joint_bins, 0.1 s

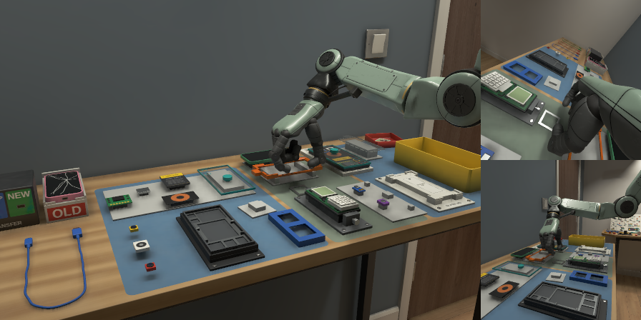R joints -61 25 74 39 -99 -69, 217 514 45, -12 -14 -98, -76 65 0, 28, tips 22 23 128, 22 89 131, 8 52 89, -13 48 79. Torso joints 736. Base. Camera -693 214 408, 85 42 -33, 44 -90 -1

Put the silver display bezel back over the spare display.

128 128 125 128 130 126 62 128 128 128 128 128 128 128 128 128 128 128 128 128 128 128 128
